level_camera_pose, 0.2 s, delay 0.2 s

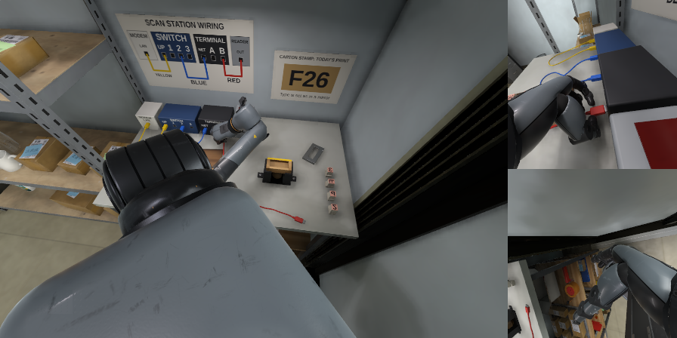R 240 636 -114, -34 26 91, 45 89 -9, 96, tips 17 -13 122, 29 106 123, 6 107 125, -18 107 121. L -131 623 598, -1 92 39, 99 -5 15, 9, tips 17 -29 107, 26 -64 109, 6 -44 74, -13 -41 66. Base. Head 56 56. Camera 655, 0 83 56, 100 0 0
R560659222466526591545589491096t500500500i500500500m500500500r500500500 L467656399499592539599495515009t500500500i500500500m500500500r500500500 B500500500 E500500

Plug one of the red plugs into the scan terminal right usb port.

L467656397503582557599488511009m500500501r500500501
